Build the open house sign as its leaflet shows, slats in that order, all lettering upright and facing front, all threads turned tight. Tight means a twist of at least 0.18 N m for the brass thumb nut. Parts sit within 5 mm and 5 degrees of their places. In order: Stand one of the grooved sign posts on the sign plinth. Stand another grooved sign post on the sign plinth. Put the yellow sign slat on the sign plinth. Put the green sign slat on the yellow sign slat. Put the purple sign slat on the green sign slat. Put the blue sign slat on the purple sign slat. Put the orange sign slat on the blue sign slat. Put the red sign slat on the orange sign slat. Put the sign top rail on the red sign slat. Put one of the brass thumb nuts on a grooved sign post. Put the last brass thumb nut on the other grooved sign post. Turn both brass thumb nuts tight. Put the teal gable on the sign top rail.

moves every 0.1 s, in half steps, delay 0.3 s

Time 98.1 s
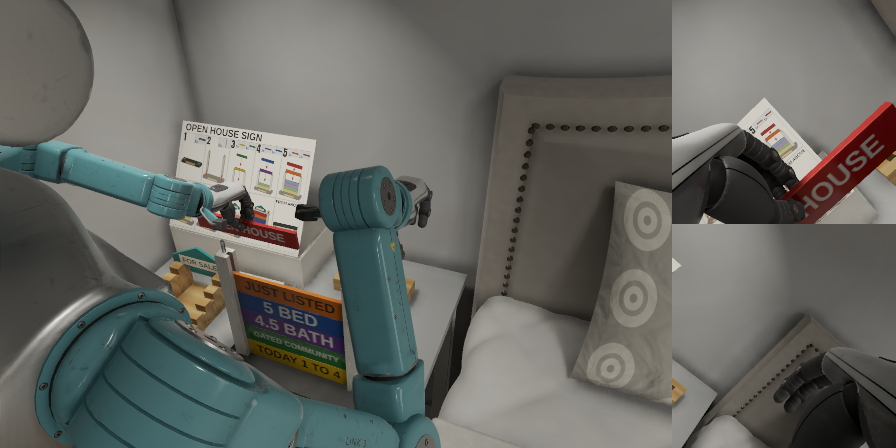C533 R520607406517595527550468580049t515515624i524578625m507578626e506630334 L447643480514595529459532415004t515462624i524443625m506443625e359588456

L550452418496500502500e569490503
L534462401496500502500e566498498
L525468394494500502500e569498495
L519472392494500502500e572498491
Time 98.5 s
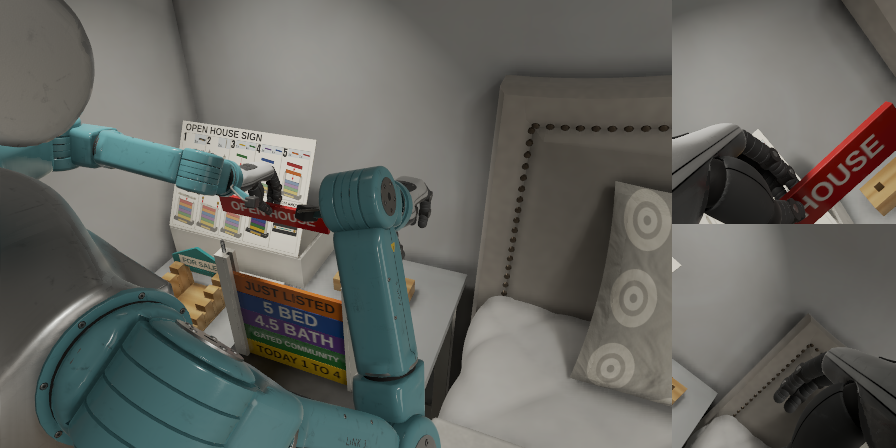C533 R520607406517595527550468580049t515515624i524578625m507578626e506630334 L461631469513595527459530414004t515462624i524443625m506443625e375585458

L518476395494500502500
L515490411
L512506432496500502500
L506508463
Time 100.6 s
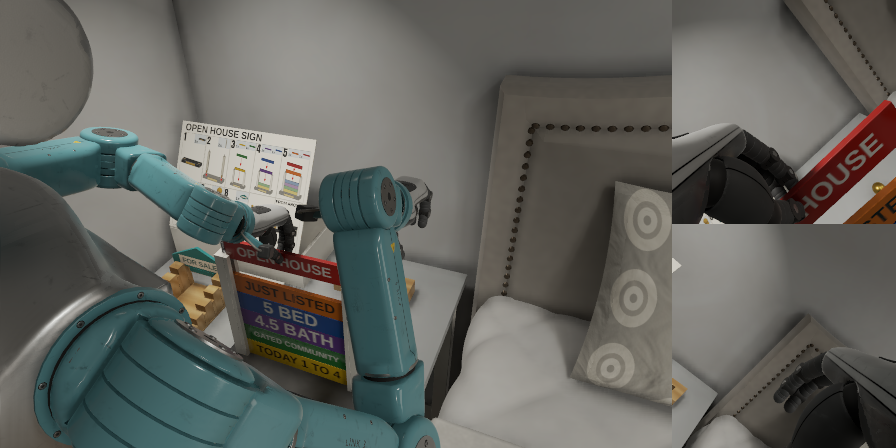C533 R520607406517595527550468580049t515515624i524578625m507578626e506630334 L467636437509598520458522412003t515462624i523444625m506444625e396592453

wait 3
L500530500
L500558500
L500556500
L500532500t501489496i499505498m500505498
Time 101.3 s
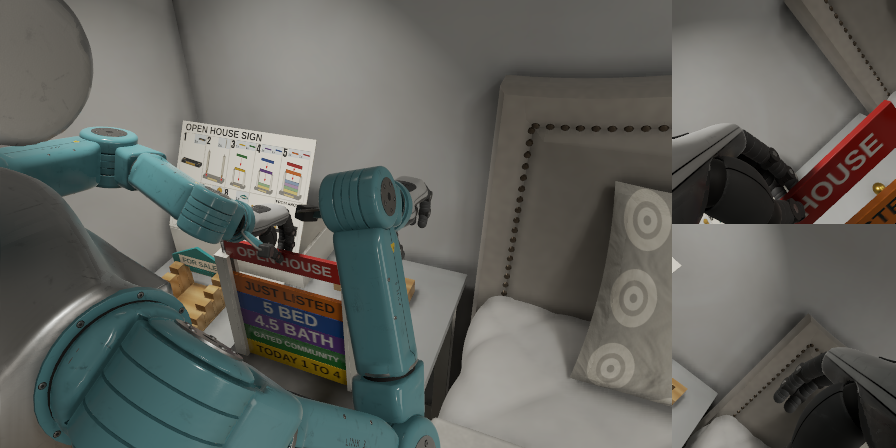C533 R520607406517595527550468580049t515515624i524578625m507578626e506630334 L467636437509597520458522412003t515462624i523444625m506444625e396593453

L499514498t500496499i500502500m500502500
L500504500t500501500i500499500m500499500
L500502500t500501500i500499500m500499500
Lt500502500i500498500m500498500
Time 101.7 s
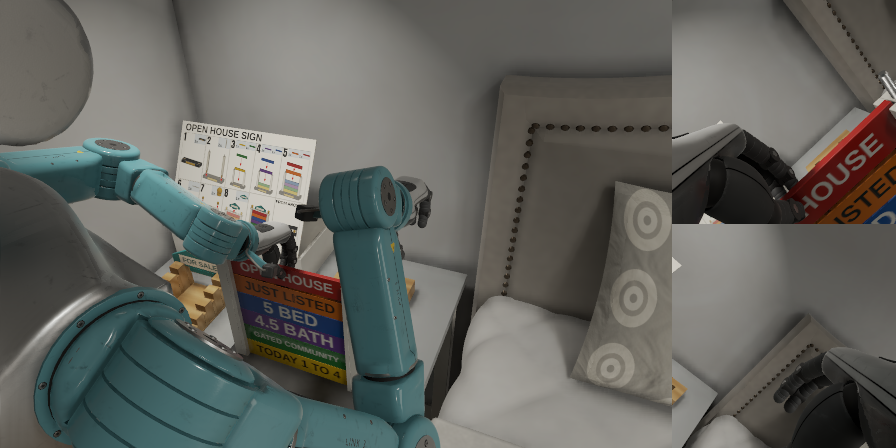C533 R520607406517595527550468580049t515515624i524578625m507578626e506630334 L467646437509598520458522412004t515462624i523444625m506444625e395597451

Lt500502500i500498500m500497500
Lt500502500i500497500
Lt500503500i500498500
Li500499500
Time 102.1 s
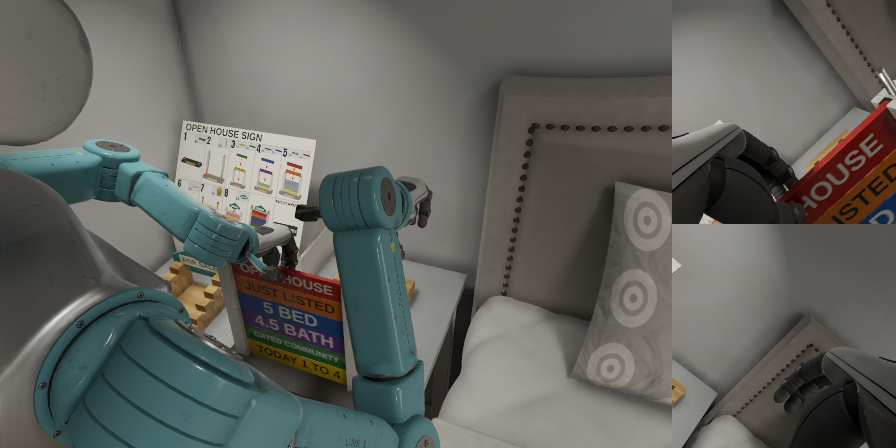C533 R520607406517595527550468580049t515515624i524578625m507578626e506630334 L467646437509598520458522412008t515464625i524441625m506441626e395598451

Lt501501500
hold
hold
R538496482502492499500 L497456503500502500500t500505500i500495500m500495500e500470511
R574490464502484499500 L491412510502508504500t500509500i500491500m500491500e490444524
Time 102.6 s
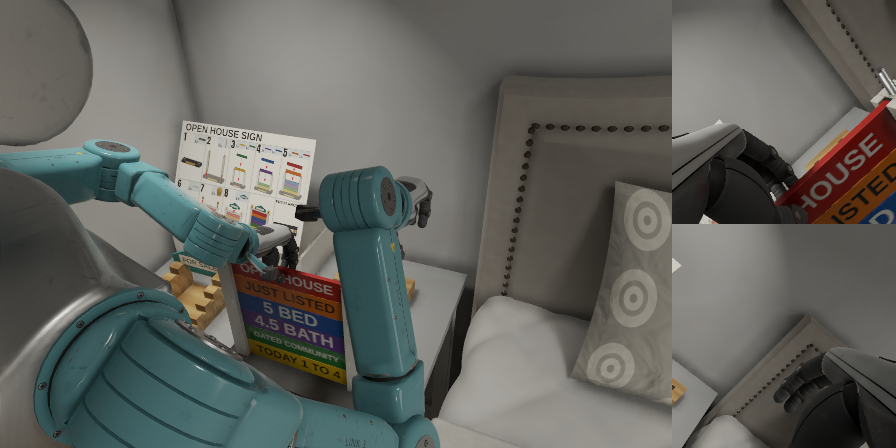C533 R520607406517595527550468580049t515515624i524578625m507578626e506630334 L467646437509598520458522412013t515467625i524439625m506439626e395598451

R593488454502482499500 L478406531506524508500t500508500i500492500e455432532
R592490455502482499500 L462424553511540515500e412428537
R589488458502482499500 L446434568512548519500
R589488458502482499500 L445438569512552519500
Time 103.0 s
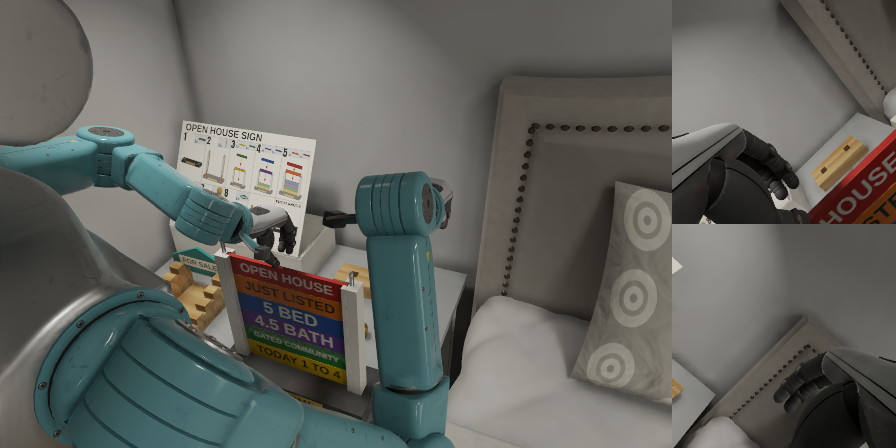C533 R529606401516594529544467584049t515515624i524578625m507578626e510629329 L466635439509597521454522414024t515473625i524434625m506433625e395592454

R592488455504482498500 L446440568512554519500
R593490454504482498500e530474472 L446440568512554519500
R592488457502482499500 L445440571513552521500
R591488457502482499500 L445440571513552521500
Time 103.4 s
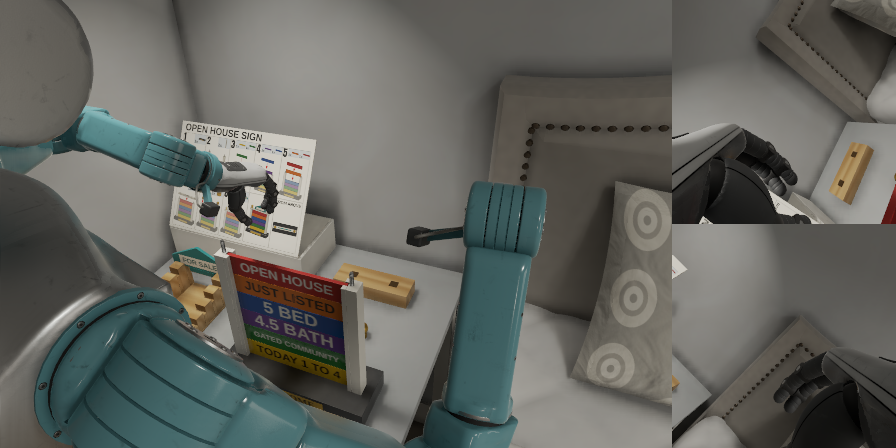C533 R548604392512594533532465588049t515515624i524578625m507578626e518626319 L455621453505596527424521438030t515476625i524431625m506430626e373578459

R591488457502482499500 L445442571512552519500
R584490458502484499500 L447440570514554518500
R554494473502490499500 L445440571514554518500
L449444565512550519500
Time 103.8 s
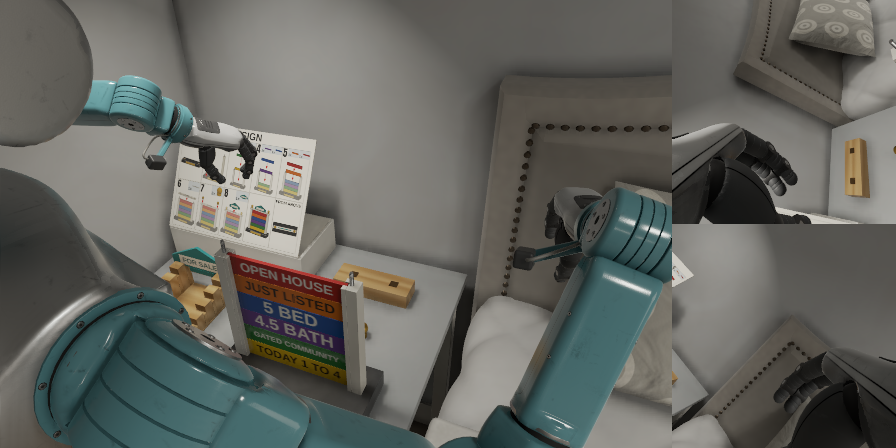C533 R570601382507593536517463591049t515515624i524578625m507578626e527616313 L442607470503593535403511478030t515476625i524431625m506430626e345567454

L467466540507532512500
L488488514
hold
hold
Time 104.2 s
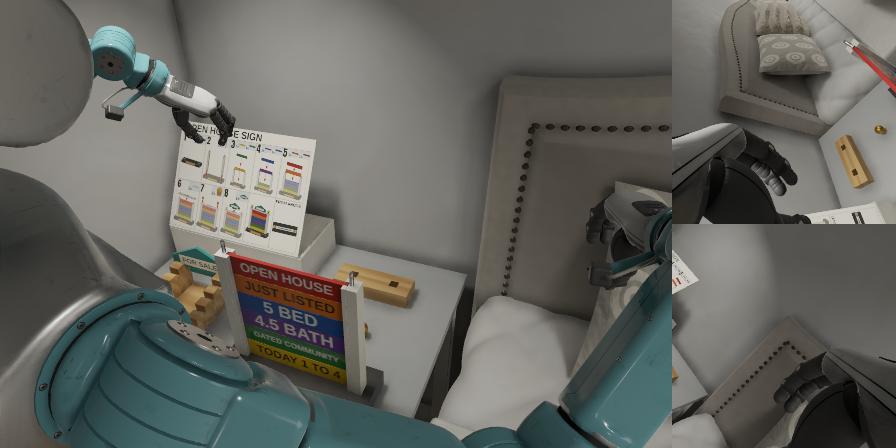C533 R577600379505593538513462592049t515515624i524578625m507578626e530613312 L433596482505591542400502509030t515476625i524431625m506430626e338565451

R500500500
hold
L500502500
hold
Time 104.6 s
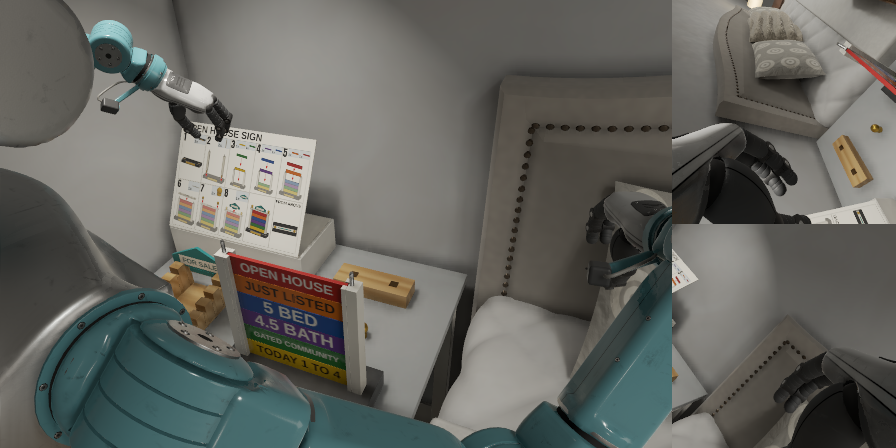C533 R577600379505593537513462592049t515515624i524578625m507578626e530613312 L432596483506591542401501512030t515476625i524431625m506430626e338565451

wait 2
R500504500 L500504500
R501512502e502510495 L500512500e501516502
R501524502e506522489 L500524500e502538506
R501538502e509534485 L501538502e505556507
R501548502e506542484 L501546502e505564507
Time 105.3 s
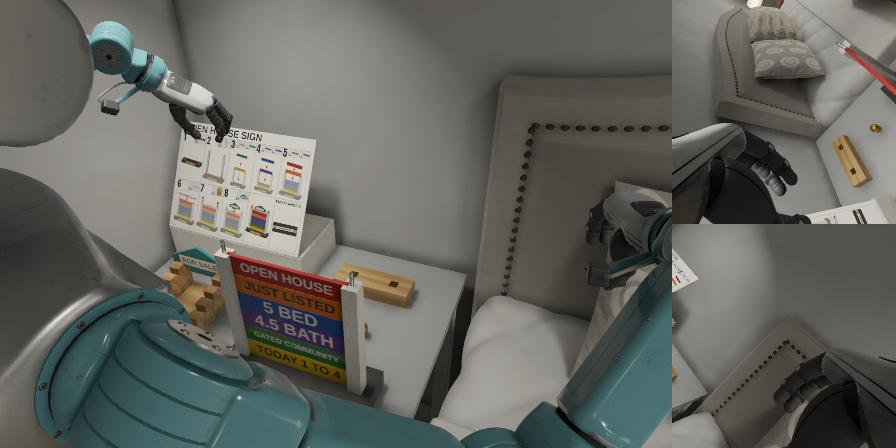C533 R577601379505593537513462592049t515515624i524578625m507578626e530613311 L432597483505591542401501512030t515476625i524431625m506430626e338566451

R500556500e504546483 L500554500e502566506
R502552499500500500500e503546486 L500554500e502560506
R500546500e504544490 L500548500e502554506
R500544500e505542491 L501542502e502552506
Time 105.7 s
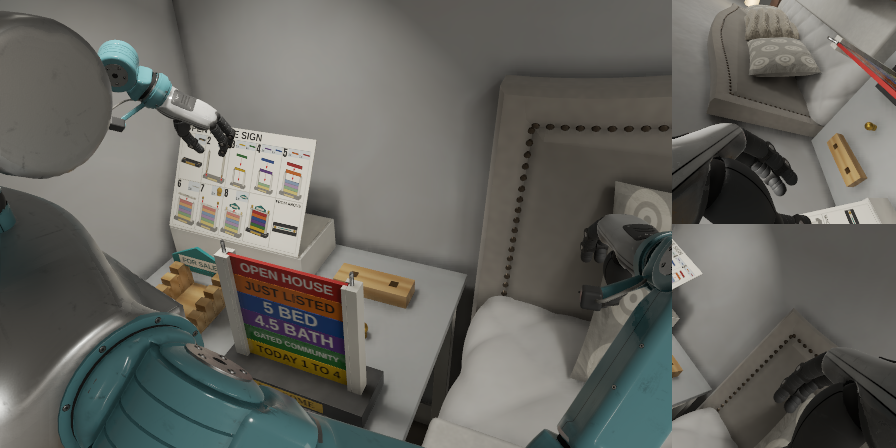C533 R577609379505593537513463592049t515515624i524578625m507578626e531619309 L432605483505591542401500512030t515476625i524431625m506430626e339576452

R500544500e505542491 L501542502e502550506
R500540500e506540493 L500542500e502550506
R500540500e506540493 L500542500e502550506
R500540500e508538492 L500540500e502548506
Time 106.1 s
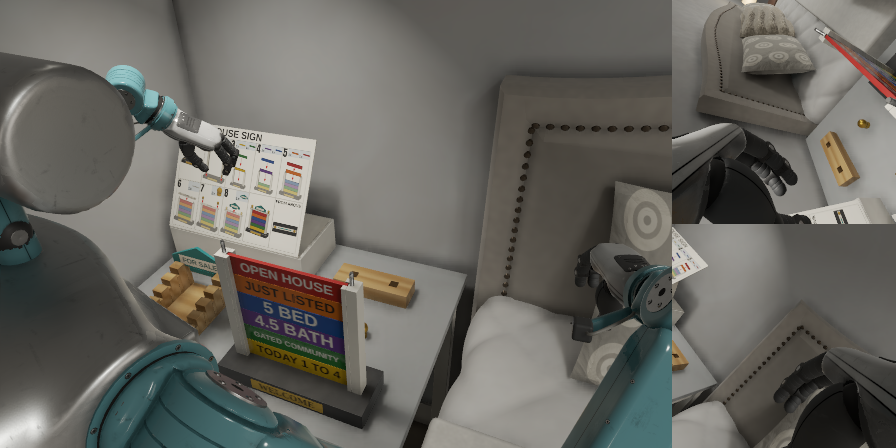C533 R577620379505593537513463592049t515515624i524578625m507578626e531629306 L432615483505591542401500512030t515476625i524431625m506430626e339588453

R500540500e508540492 L500540500e503548507
R500542500e508542492 L500542500e503550507
R500544500e507544491 L500544500e503552507
R500546500e507544491 L500544500e503554507
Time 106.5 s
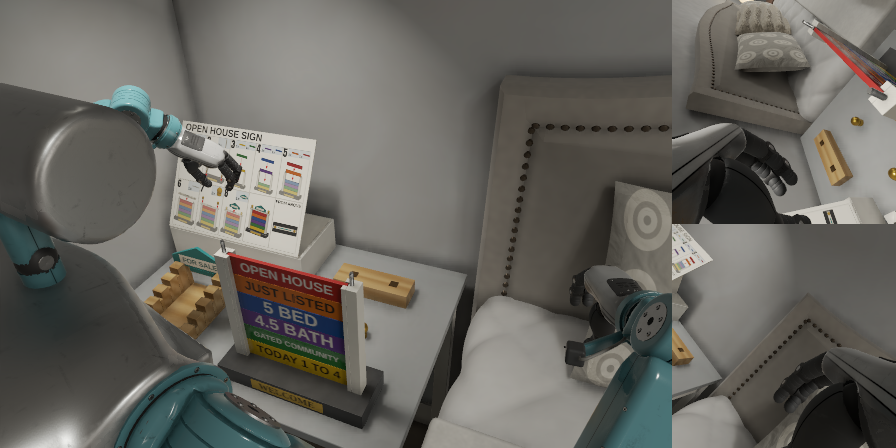C533 R577628379505593537513463592049t515515624i524578625m507578626e533638305 L432624483505591542401500512030t515476625i524431625m506430626e339598454

R500544500e507542491 L499544498e503554507
R500540500e508538488 L499542498e503552507
R499532498e511534489 L500532500e505550507
R499522498e511524489 L500522500e506542508
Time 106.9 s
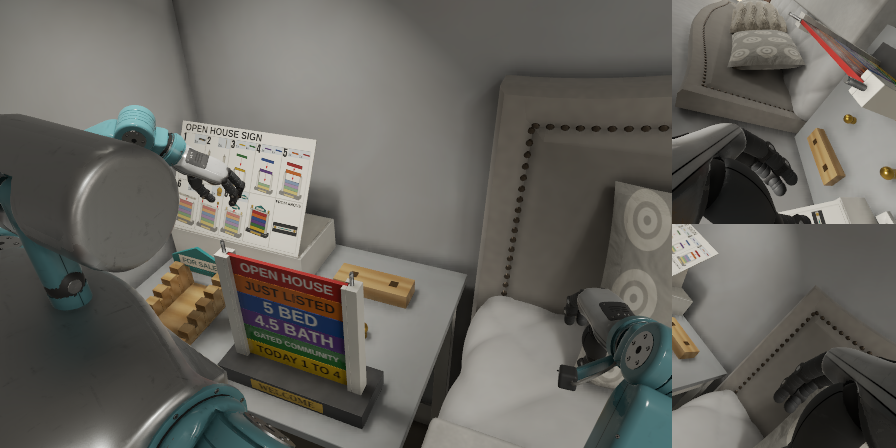C533 R577638379505593537513463592049t515515624i524578625m507578626e534647303 L432633483505591542401500512030t515476625i524431625m506430626e340609455

Re506508489 L499510498e504526505
R499500498 Le505510502
hold
hold
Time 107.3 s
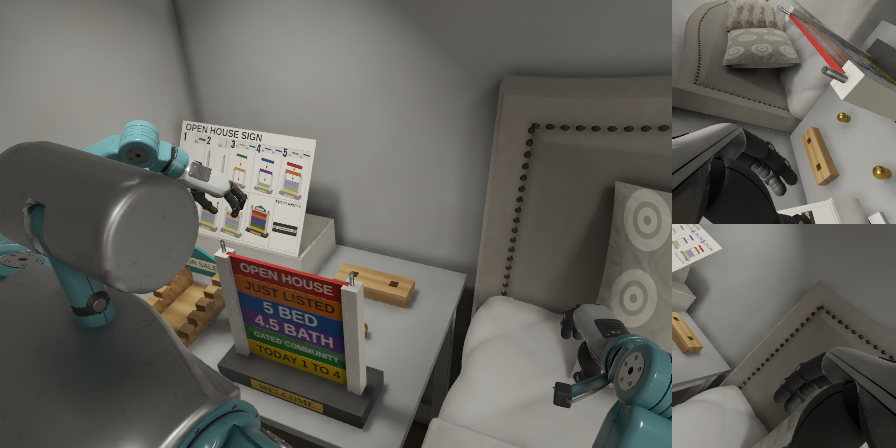C533 R577644379505593537513463592049t515515624i524578625m507578626e536654300 L432640483505591542401501512030t515476625i524431625m506430626e340620457

R501504502
hold
L500516506501504502500
L505554526503510503500
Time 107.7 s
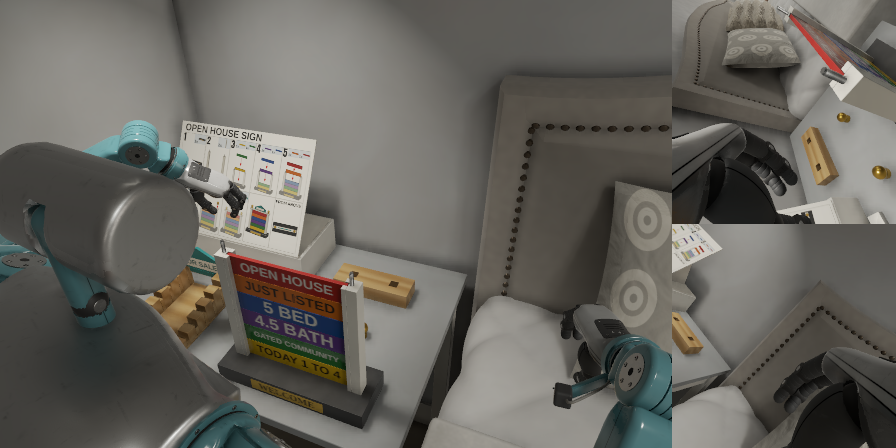C533 R577643379505593537513463592049t515515624i524578625m507578626e536654299 L432639483505591542401500512030t515476625i524431625m506430626e341621457

L507590543504514505500
L510602550504514505500
L512602549504514505500
L512602549504514505500
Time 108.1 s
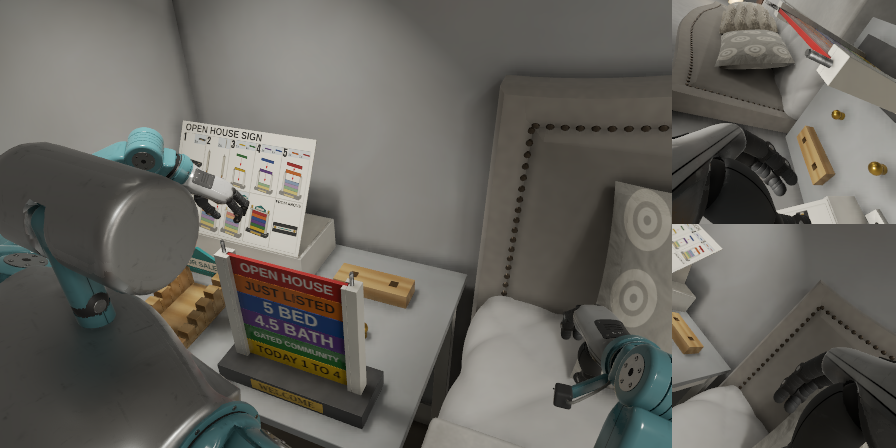C533 R577644379505593537513463592049t515515624i524578625m507578626e536654300 L433649487506590543402498518030t515476625i524431625m506430626e341624456

L510602550504514505500
L510602550504514505500
L513602551504514505500
L513602551504514505500
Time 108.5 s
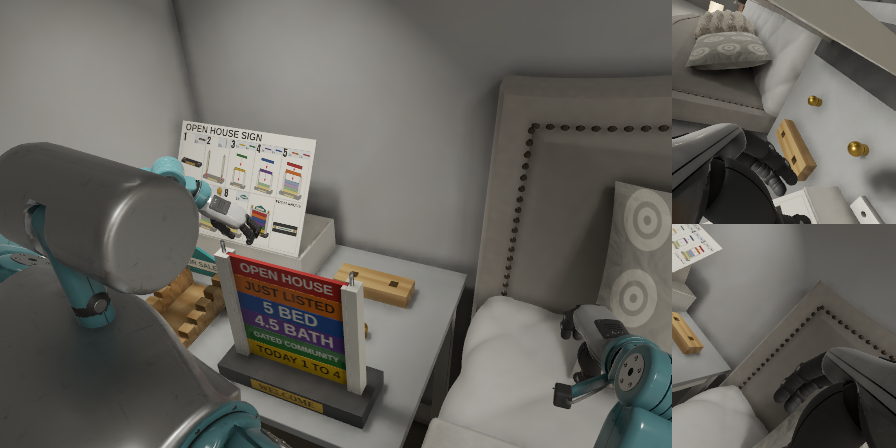C533 R577644379505593537513463592049t515515624i524578625m507578626e536654300 L435668497507589544404495527030t515476625i524431625m506430626e344629457

L511598547504512505500
L512590543503510503500e548534506
L514584538503506503500
L515576535
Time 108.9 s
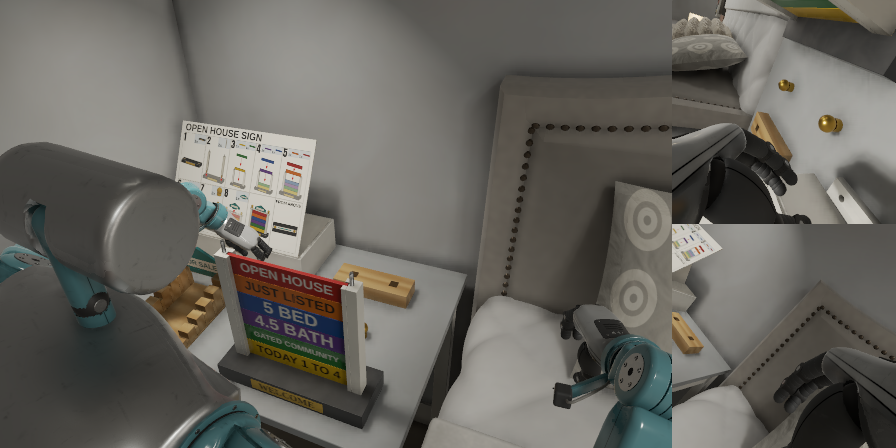C533 R577644379505593537513463592049t515515624i524578625m507578626e536654300 L438692509509589546408490537030t515476625i524431625m506430626e354641459

L511562526
L506532515
hold
L500500500
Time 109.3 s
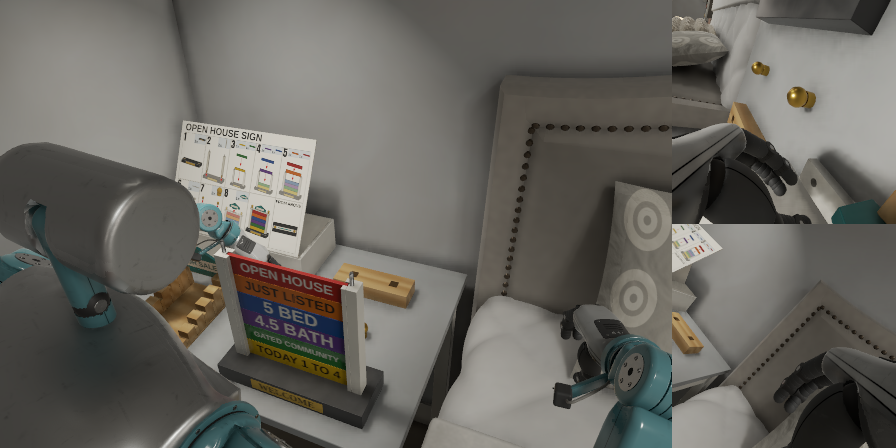C533 R577644379505593537513463592049t515515624i524578625m507578626e536654300 L441709516509588546409488540030t515476625i524431625m506430626e365648459

hold
hold
Le499488507
Le498474512
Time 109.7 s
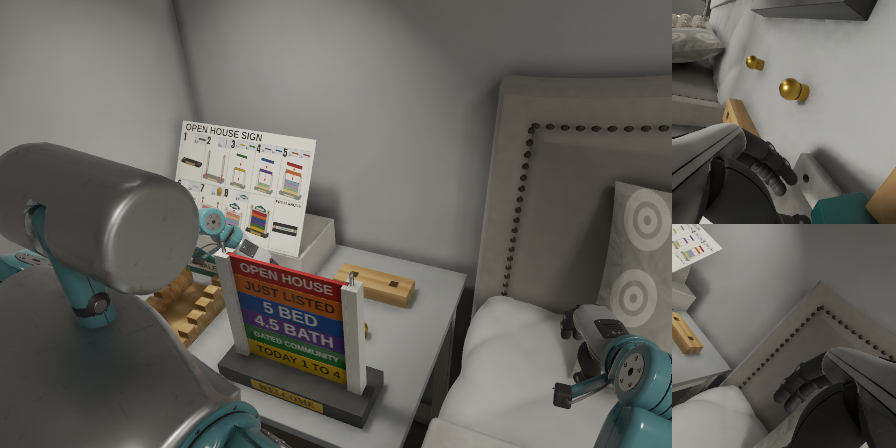C533 R577644379505593537513463592049t515515624i524578625m507578626e536654300 L441710516509588547409488539030t515476625i524431625m506430626e366648459

L500498500e499468513
Le499468513
L500500500e502468514
Le504470514
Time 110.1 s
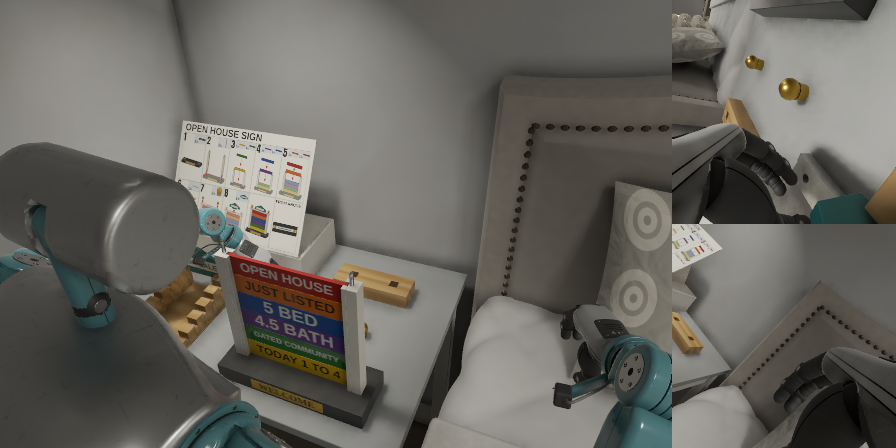C533 R577643379505593537513463592049t515515624i524578625m507578626e536654300 L441710517509588547409488539030t515476625i524431625m506430626e365646460

Le505470511
Le507472510
Le508472509
Le508472509
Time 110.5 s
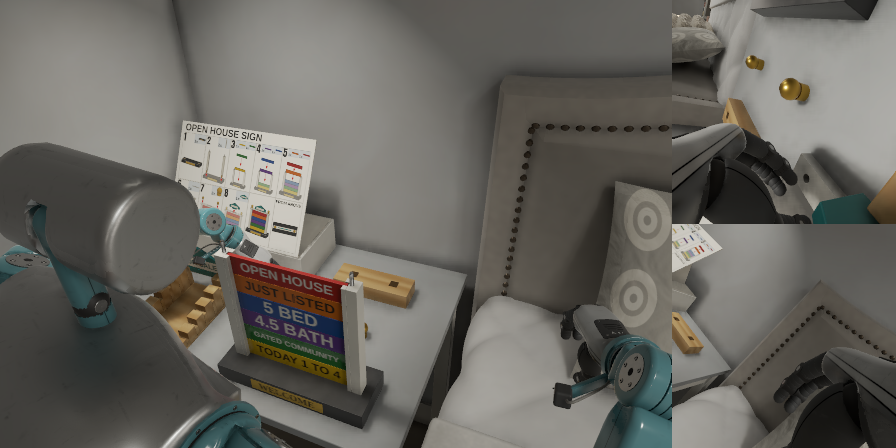C533 R577644379505593537513463592049t515515624i524578625m507578626e536654300 L441710516509588547409488539030t515476625i524431625m506430626e366637463

hold
hold
hold
L502514504
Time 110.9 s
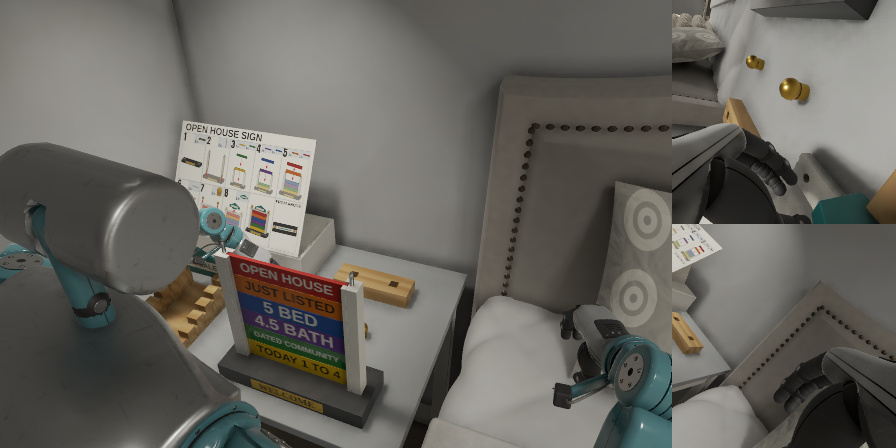C533 R577644379505593537513463592049t515515624i524578625m507578626e536654300 L441710517509588547409488539030t515476625i524431625m506430626e367633465

L504526505
L503528503e517514499
L504520500
L511508495
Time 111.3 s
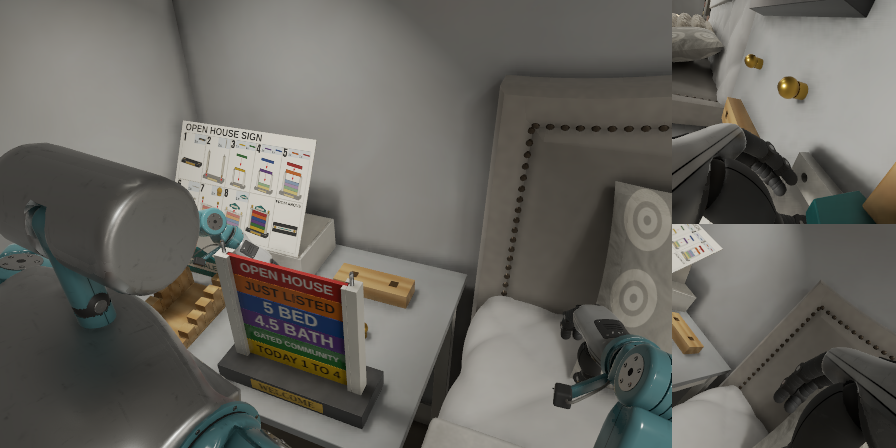C533 R577644379505593537513463592049t515515624i524578625m507578626e536654300 L441712517509588547409488539030t515476625i524431625m506430626e368633465

L519506490
L525504487498502501500i501497501
L526504485i501496501
L531504480i501495502
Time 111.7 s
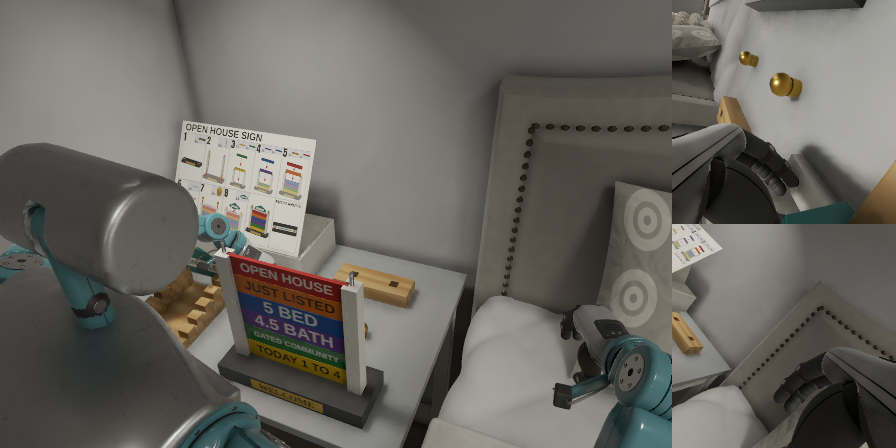C533 R577643379505593537513463592049t515515624i524578625m507578626e536654300 L443714517509588547409489539029t515476625i523434624m506430626e370635465

L538504477500500500500i501494502
L546506474i501493502
L550506470e536492504
L554506468i502492501e541490504
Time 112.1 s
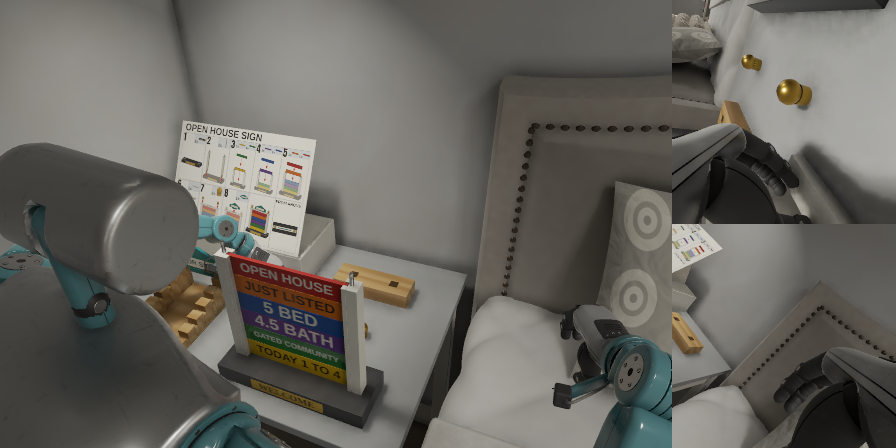C533 R577644379505593537513463592049t515515624i524578625m507578626e536654300 L449714514509588546409489540028t515476625i523434625m506430626e373635465

L554506468i502491501e542492502
L554506468
L554506468i502491501
L554506468i502492501
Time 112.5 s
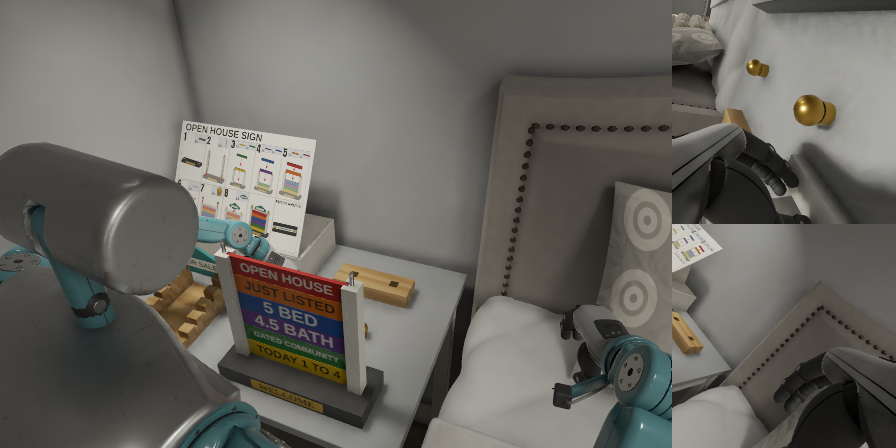C533 R577644379505593537513463592049t515515624i524578625m507578626e536654300 L459714508509588547409489539029t515476625i523434625m506430626e380633466

L554506468
L553508467
L553508467e551494492
L554508468e553494491
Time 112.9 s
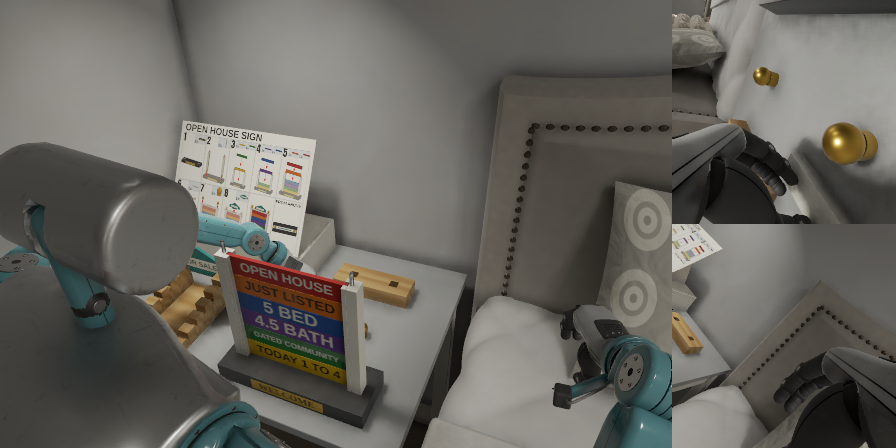C533 R577644379505593537513463592049t515515624i524578625m507578626e536654300 L470714502510588546409489540030t515476625i524431625m506430626e388632466

L554508468e553498486
L554508468e549500483
L553508467i502492502
L553508467
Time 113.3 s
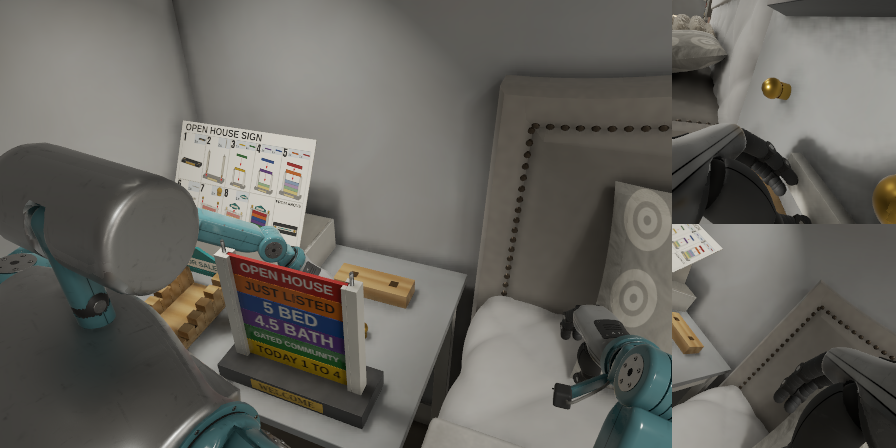C533 R577644379505593537513463592049t515515624i524578625m507578626e536654300 L481714497510588546409489539030t515476625i524431625m506430626e398631464

L550504470t500503500i502489502m500498500
L527488482497492499500t500507500i501485501m500494500
L503472497495480498500t500506500i501484500
L486472508489466494500i500494499e489462511
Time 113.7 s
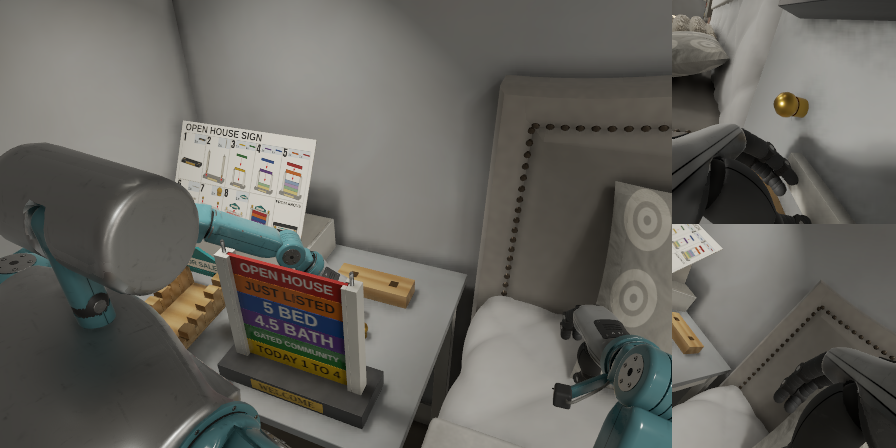C533 R577644379505593537513463592049t515515624i524578625m507578626e536654300 L492714490510588546409489540030t515476625i524430626m506430626e408631461

L478488509485456491500i499504499e472492512
L473500514483450490500i499508499e460520513
L474500515483446490500
L473500518485442489500i499504500
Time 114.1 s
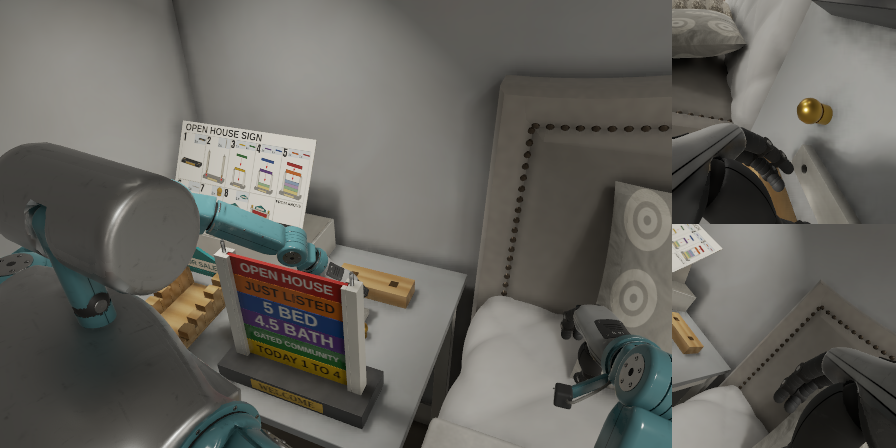C533 R577643379505593537513463592049t515515624i524578625m507578626e536654300 L492710490504590543403494523046t515482625i525416626m506425626e410625461

L473500518484442487500
L472500516482444488500i500501500
L472500516482444488500
L472500516485444489500
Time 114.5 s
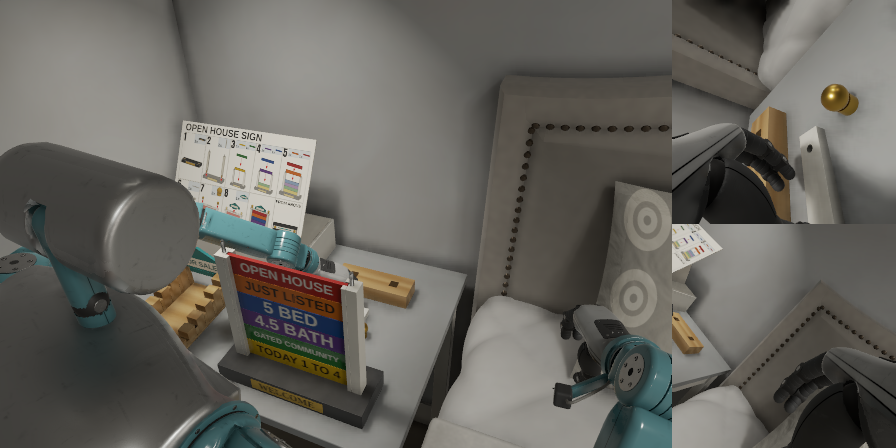C533 R577644379505593537513463592049t515515624i524578625m507578626e536654300 L486710493497595532401502484043t515482624i524424625m506424626e402629463

L469502515483444490500
L469502515483446490500e487508501
L469502515483446490500e489506500
L470502517485444489500e489508500
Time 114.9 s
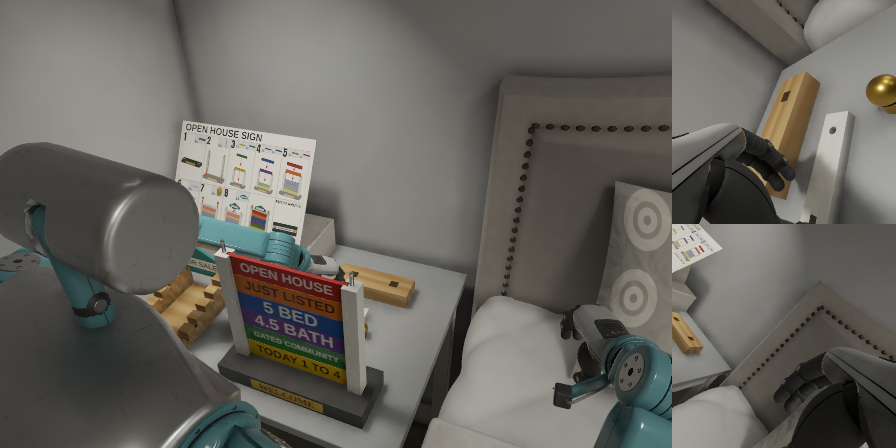C533 R577644379505593537513463592049t515515624i524578625m507578626e536654300 L480710496495598517416505446043t515482625i524424625m506424626e397634464

L471502514485446489500e491510499
L481502510488462492500e494506500
hold
hold
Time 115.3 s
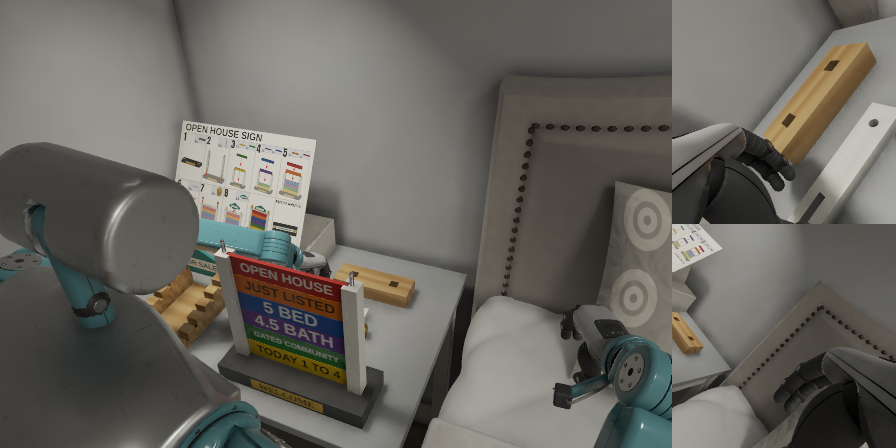C533 R577644379505593537513463592049t515515624i524578625m507578626e536654300 L474711498499600503445502417043t515482625i524424625m506424626e394636464

L500500500
hold
L499506498501498502500
L498520496501496502500
L498532496500494500500
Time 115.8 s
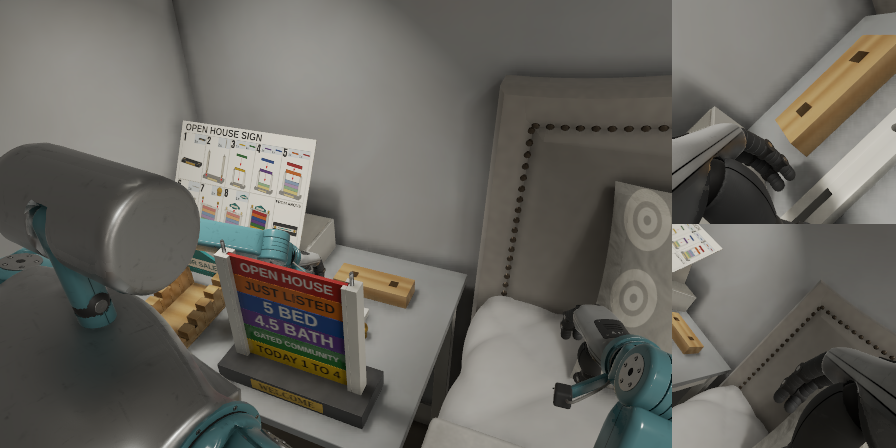C533 R577644379505593537513463592049t515515624i524578625m507578626e536654300 L472711499501600499455500411043t515482625i524424625m506424626e393637464

L498538496500496500500
L500532500
L500518500
hold
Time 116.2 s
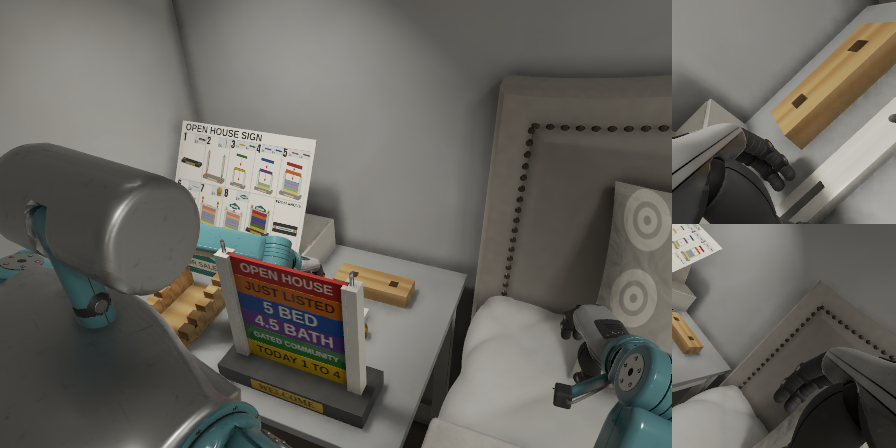C533 R577644379505593537513463592049t515515624i524578625m507578626e536654300 L472715498501600500458500409043t515482625i524424625m506424626e394639463

hold
Lt500495500i500504500m500505500
Li500505500
Lt500495500i500505500m500506500
Lt500495500i500505500m500506500
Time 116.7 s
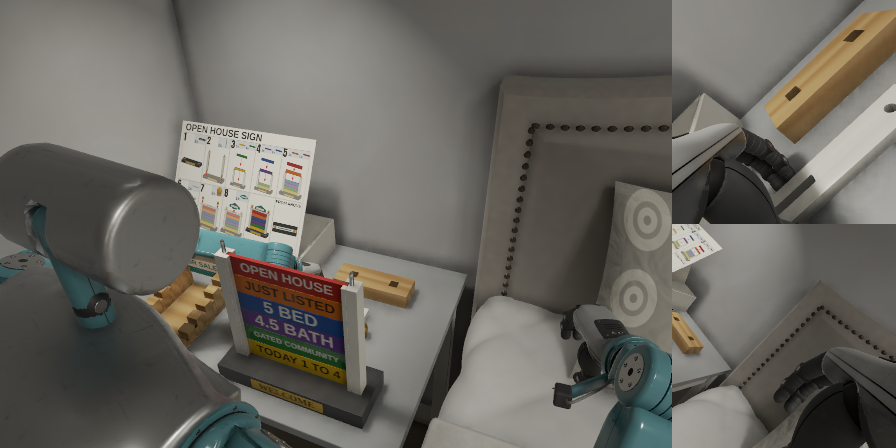C533 R577644379505593537513463592049t515515624i524578625m507578626e536654300 L472719498501600500458500409043t515482625i524424625m506425626e395641462

Lt500495500i500505500m500506500
Lt500501500i500505500m500501500
Lt501493498i499502499m500503498
Lt501485496i499505498m500507497
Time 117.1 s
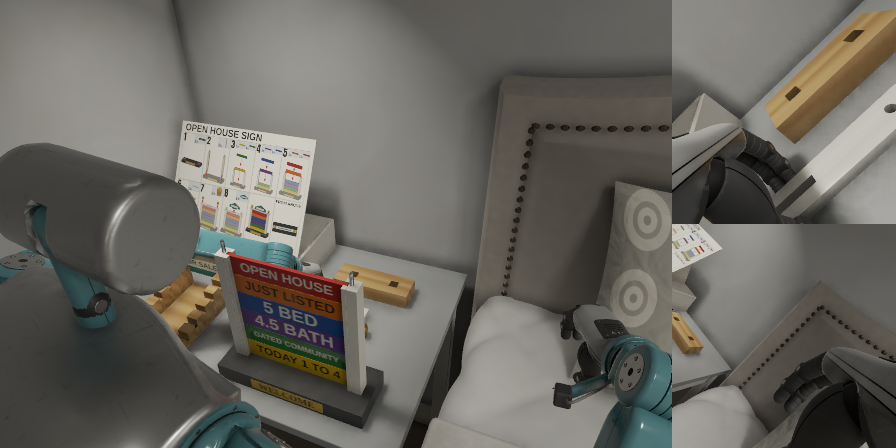C533 R577644379505593537513463592049t515515624i524578625m507578626e536654300 L472719498501600500458500409031t515477625i524431626m506431626e395641462

Lt502476493i499508497m500510496
L500500500t502478494i499509498
L500490500i499510498m499511496
L500462500
L500438500
